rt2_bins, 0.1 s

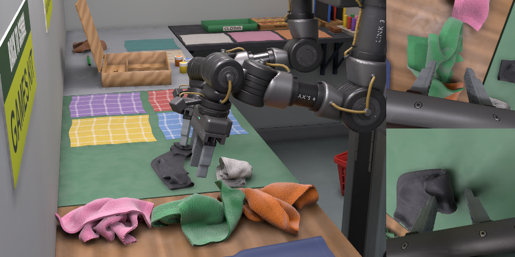R 411 -124 828, 28 29 -92, -64 -66 -40, 46. L 466 266 927, 24 1 -97, 4 -100 0, 48. Base. Camera 705 1404 1437, -18 -92 -34, -98 20 -1

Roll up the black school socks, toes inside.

0 128 128 127 128 128 128 147 128 128 128 128 128 128 143 128 128 128
